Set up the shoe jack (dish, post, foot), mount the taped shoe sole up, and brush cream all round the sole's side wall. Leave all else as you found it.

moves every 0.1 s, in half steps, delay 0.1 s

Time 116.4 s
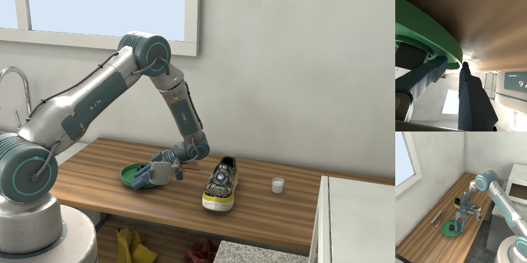C521 R448669553421561501500500400034e464551513

hold
R496500500
R497496498
R498488499
R504468498498500499500
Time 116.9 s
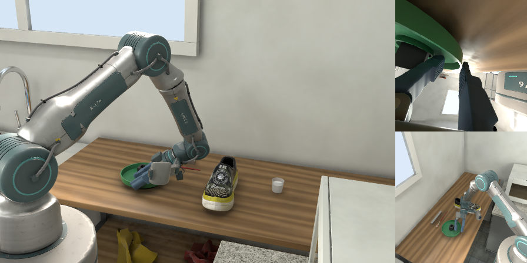C521 R448669553421561501499501400036e464551513

R511448502
R518436521499502494500
R524434541497502486500
R525448561494502465500
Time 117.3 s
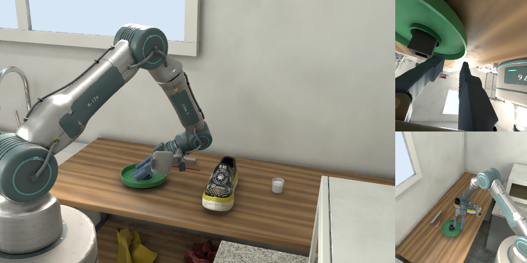C521 R452657556423564501498499400036e460543510

R527466574490506444500
R525478573489508436500
R527484567488508433500
R530490564489506431500
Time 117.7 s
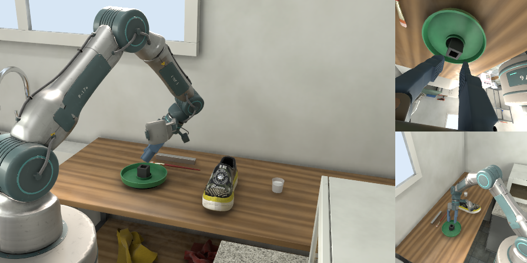C521 R457651570449586498494494400036e448535510

R530494564489506431500
R530500564489508431500
R530506564489508431500
R530512564490506430500
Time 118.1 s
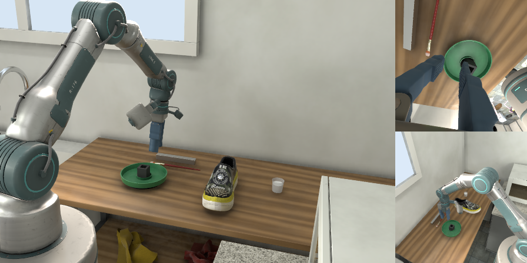C521 R464649584496600492484492402036e434532516

R530516561488506429500
R529520559487506430500
R531526560488506433500
R535538567491506440500
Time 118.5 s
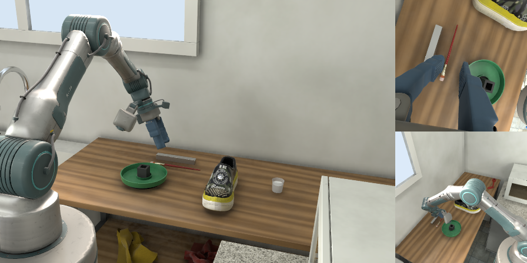C521 R470652599544588483475495403036e423545531

R535546567493504451500
R530548543495500471500
R522538514
R514520497
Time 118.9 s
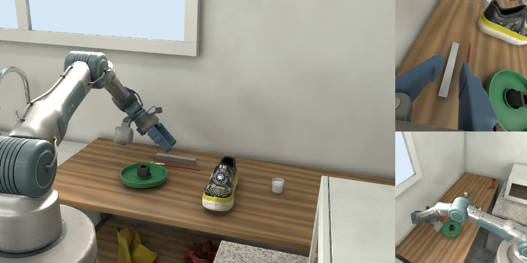C521 R476661613570567477470499405036e418571544

hold
R500500496500500500500
hold
R502500497
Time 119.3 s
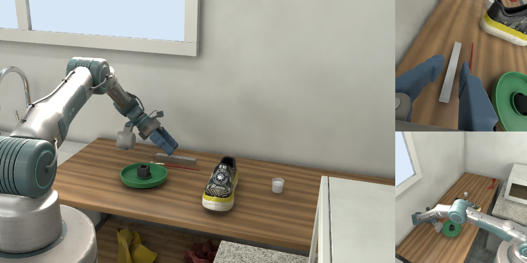C521 R477664613571566478471499404036e419574545

R507506497502498501500
R511514498502494501500
R514522497
R514526497
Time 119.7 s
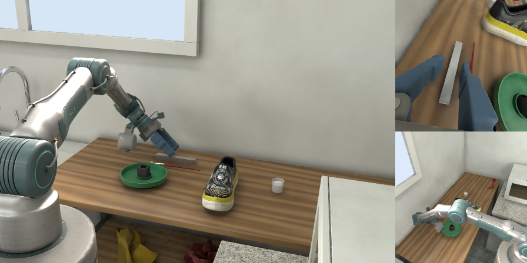C521 R478666613571567479473500404036e420575545

R513522499
R507510500
hold
hold
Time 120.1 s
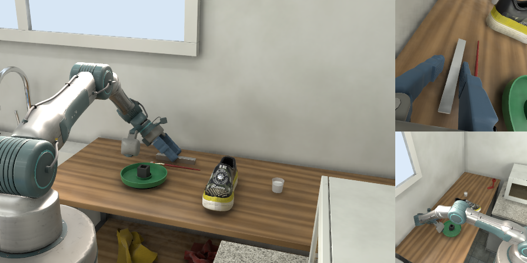C521 R481671614572567480473500404036e421578546

hold
R502498497
hold
R505498496
R503498495
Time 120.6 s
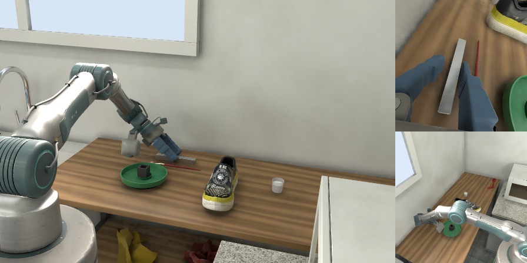C521 R481671614572567480473500404036e421579546

R503498495
hold
hold
R499496497500500500464
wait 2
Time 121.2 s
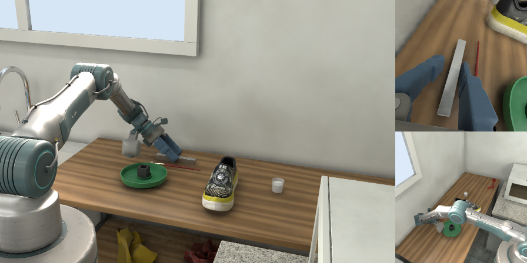C521 R482671614572567480473500404036e421579546

R500498496
hold
hold
hold
R500492496
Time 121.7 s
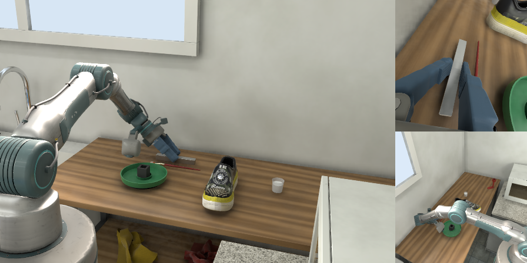C521 R481671614572567480473500404020e421578546

R500486496
R498468492502500501500
R495452485502500504500
R484440469507500519500
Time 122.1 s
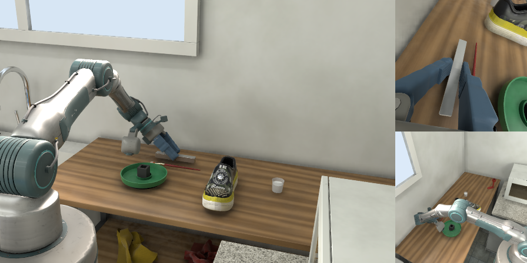C521 R481667613571567480473500404020e421576545

R473440452511502535500
R468446446516502550500
R468458449517502558500
R469464452518502561500
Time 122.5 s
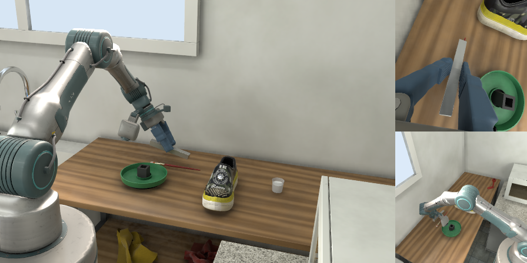C521 R475656603549586487473501404020e424552535

R466464453517502563500
R465460454520502562500
R467458455520502562500
R466458453520502562500
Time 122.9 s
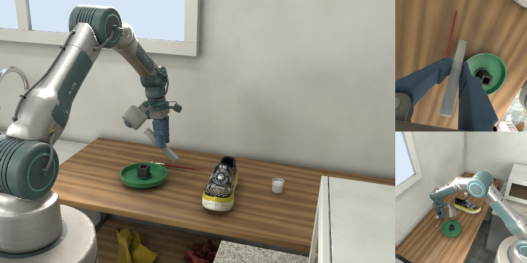C521 R467648592501600500472500404019e435533517

R465458454520500562500
R465456454520500562500
R465456454518500561500
R465458447516502557500
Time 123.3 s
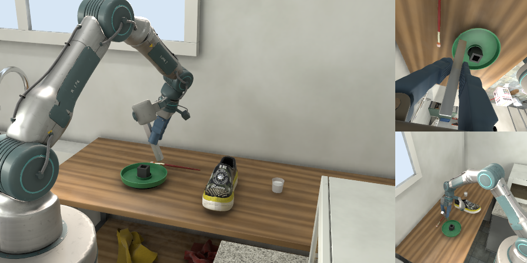C521 R460639581457589513472500404019e444529507

R464462441516502550500
R471484449512500534500
R481512467505500515500
R491522485
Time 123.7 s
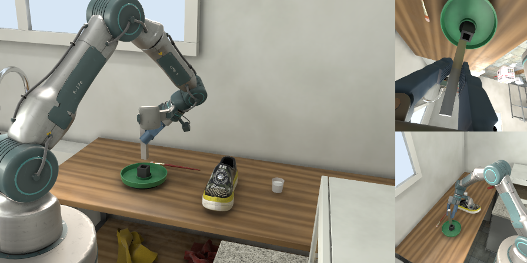C521 R455636571437575520471501404019e448528502

R496518495
hold
R497500498502500501500
hold
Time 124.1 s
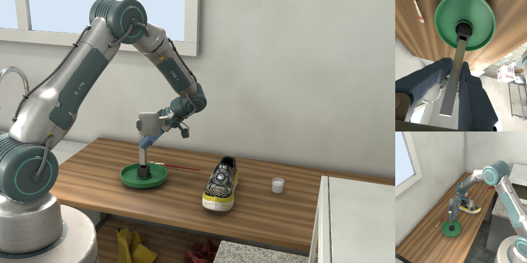C521 R454640570436574519471500404019e450529503

hold
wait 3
R494496501
hold
hold
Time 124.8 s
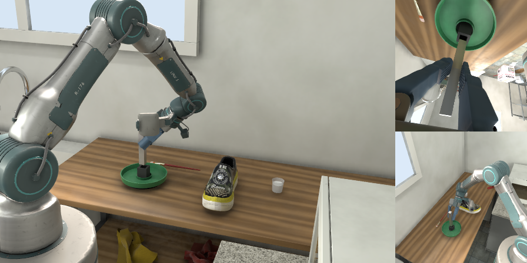C521 R454640571436574520471500404019e450529503

hold
R499498497500498500500
R499502497
R501506498500496500500
R503506499503494499500
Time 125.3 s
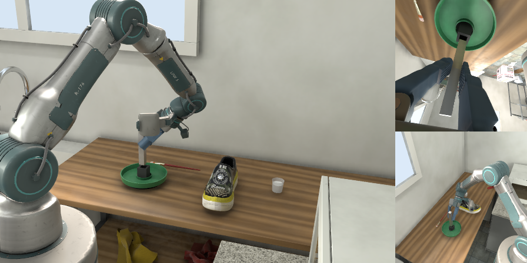C521 R454640570436574519472500404019e450530503

R503506499
R501506498
R499508497
R497508498
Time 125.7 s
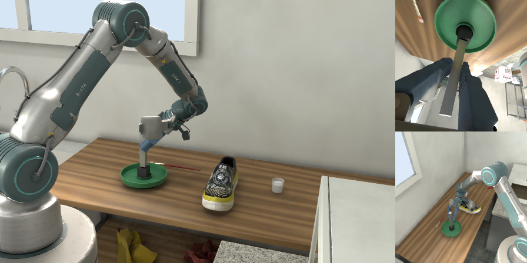C521 R455642571435574518475501403019e451531504

R497508498
R498508499
R498506499500498500500
R498506499
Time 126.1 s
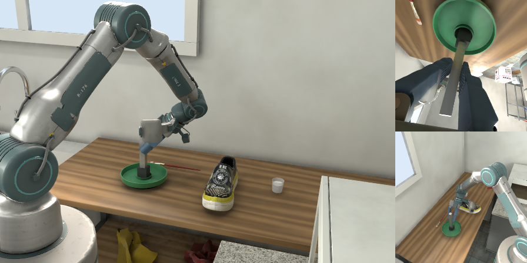C521 R455645571435574518475501403019e452532505

R498508499
R498508499
R498508499
R497508498
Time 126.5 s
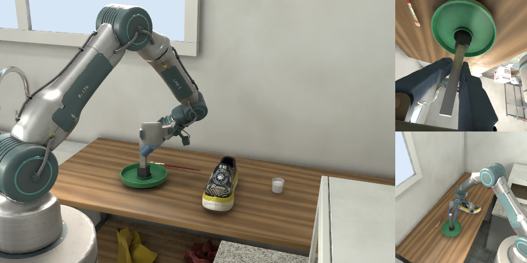C521 R455647571435574517476501403019e453534506

R497506498
R499506497
R499508497
R498508499
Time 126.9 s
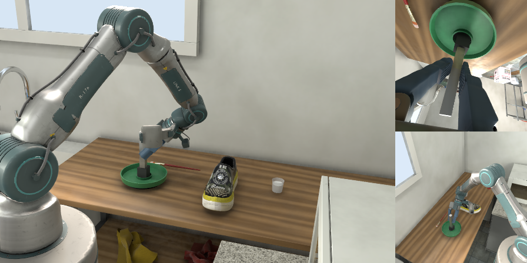C521 R455649570435574517476501403019e453535507

R498508499
R498508499
R497508498
R497506498
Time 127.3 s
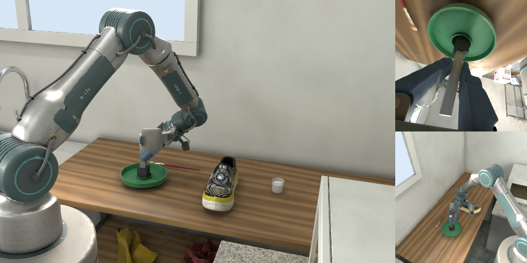C521 R455652571435574517476501403019e454536508

R499506497
R499502497
hold
hold
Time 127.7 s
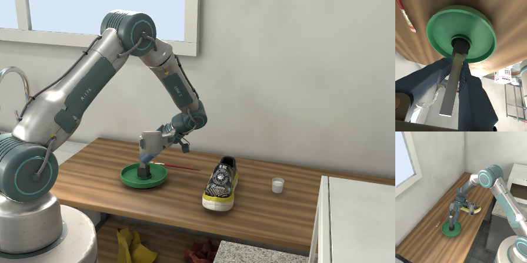C521 R455654571435574517476501403019e455537508

R497500498498500499528
hold
hold
hold
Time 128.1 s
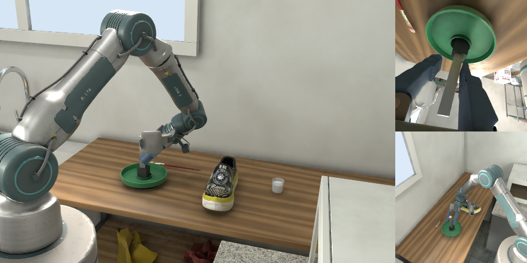C521 R454654570435574517476501403047e455537508

hold
hold
R501496498
R504494493
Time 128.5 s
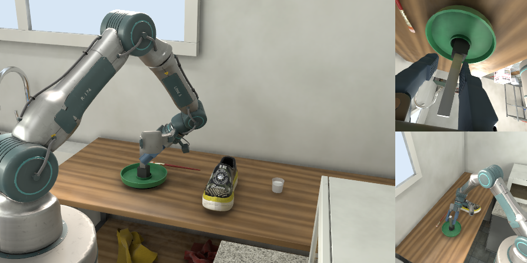C521 R455654570435574517476501403048e455537508

R514490490
R527484487
R543480485
R558478480
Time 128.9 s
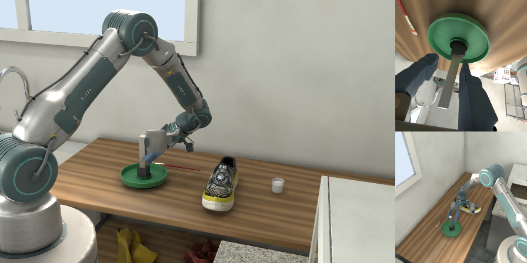C521 R459652568435574517476501403048e456537507

R569474470499500497500
R582468457495502492500
R590466448488504485500
R590470444480506475500
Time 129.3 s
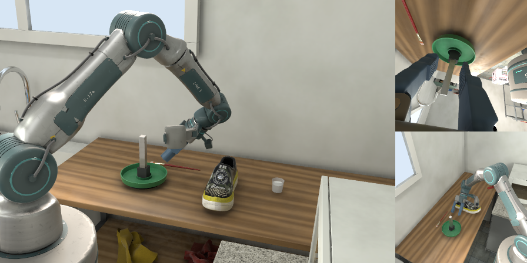C521 R476646561438577516475499403048e461537501

R590472441471508463500
R590472441463510453500
R589472442459512448500
R589474442459512445500
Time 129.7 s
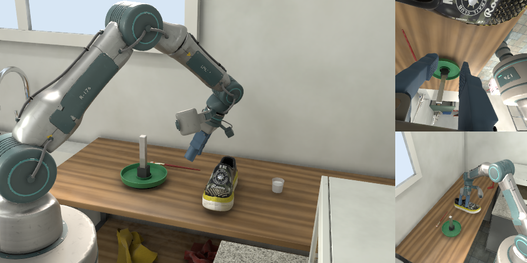C521 R499639547468595497464485408048e459530495

R590474441459510445500
R591474439458510447500
R590476441456512446500
R590476441457512444500
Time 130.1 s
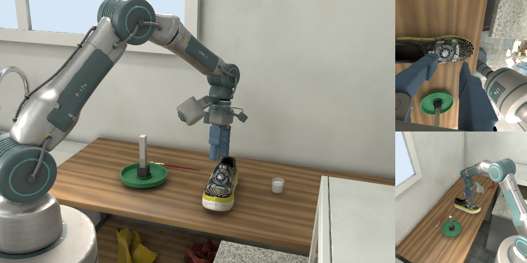C521 R517635536499596473450477417048e456528495

R590476441457512444500
R590478441457510444500
R590480441457510444500
R588482440459510445500
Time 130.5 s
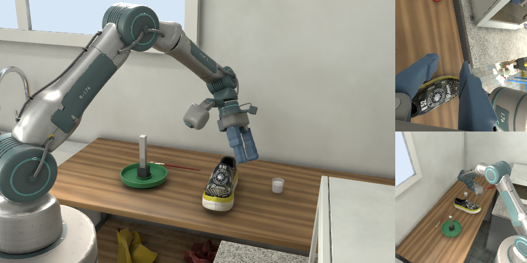C521 R538630523531577445433477430048e458533500

R587484441458510447500
R587484441456512446500
R587486441458510447500
R588488440461510449500
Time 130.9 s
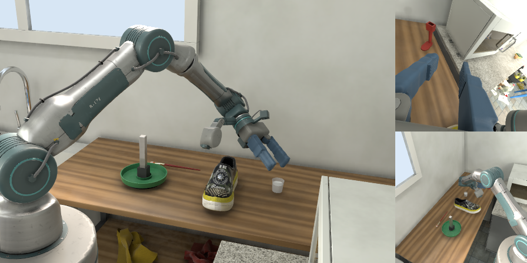C521 R558627511548541423419487443048e466546506

R588490440466508457500
R589492442473504468500
R574494450484502480500
R552496462492500490500
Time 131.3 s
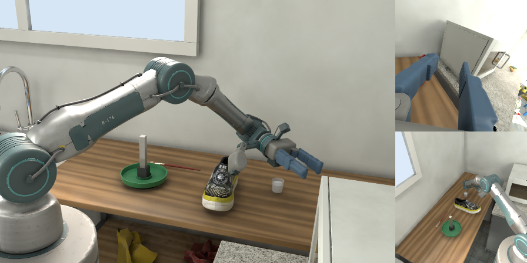C521 R578625498550510414414499450048e480566506

R529496480496498495500
R510498492
hold
hold
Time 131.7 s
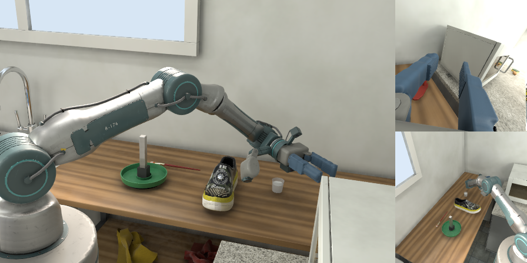C521 R584625494550506414414500450048e484572503

hold
B501496500
B503484500
B507469500
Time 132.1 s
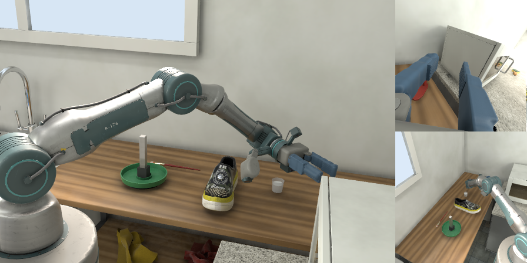C521 R584625494550506414414500449048e485572503

B510457500
B511452499
R498498499 B510454499
B507464500
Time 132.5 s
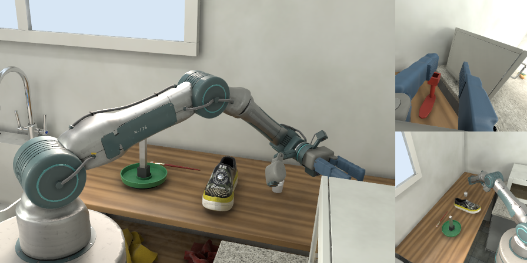C521 R607626488550507414414500450048e506572498

B504480500
hold
hold
hold
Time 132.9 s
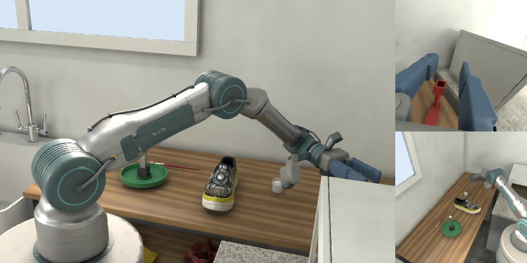C521 R610625487550506414414500450048e511571496

hold
hold
hold
hold
